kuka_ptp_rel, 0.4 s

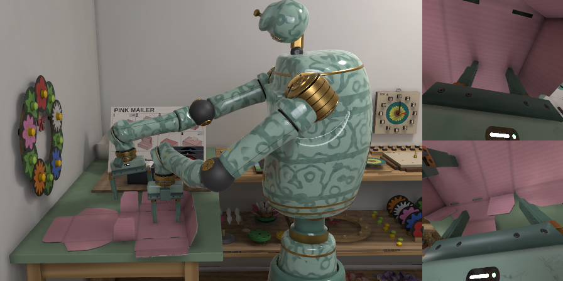R joints 73 -2 -61 31 93 -111 -30, 579 -89 69, -14 0 -99, 99 8 -14, 110. L joints 55 6 -68 74 83 -112 10, 461 8 15, 0 1 -100, -100 -7 0, 61. Torso joints 354. Base. Camera 315 1429 600, 0 -97 -22, -100 0 -1

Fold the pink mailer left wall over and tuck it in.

R: PTP_REL {A1 -2.38, A2 1.65, A3 0.08, A4 4.96, A5 -0.49, A6 -0.95, A7 2.05}
L: PTP_REL {A1 0.10, A2 0.15, A3 0.01, A4 0.47, A5 0.32, A6 -0.40, A7 0.42}
L: GRIP(61.9)
